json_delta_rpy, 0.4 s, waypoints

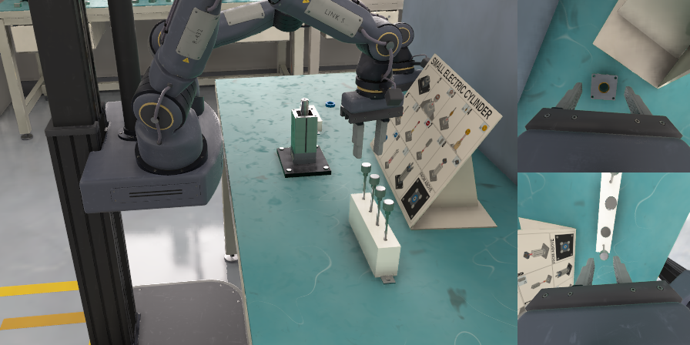R 459 -304 184, 0 0 -100, -98 -20 0, 35. L 711 136 60, 11 -26 -96, -92 -40 0, 80. Base. Camera 136 -1270 680, 9 87 -48, 99 -11 -1

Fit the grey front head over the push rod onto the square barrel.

{"right": {"position": {"x": 0.1, "y": 0.1, "z": 0.0}}, "left": {"position": {"x": -1.3, "y": -0.3, "z": -31.4}, "rotation": {"roll": 0.0, "pitch": 0.0, "yaw": 0.1}}, "base": {"forward": 0.1, "left": 0.1, "turn_left": 0.0}}
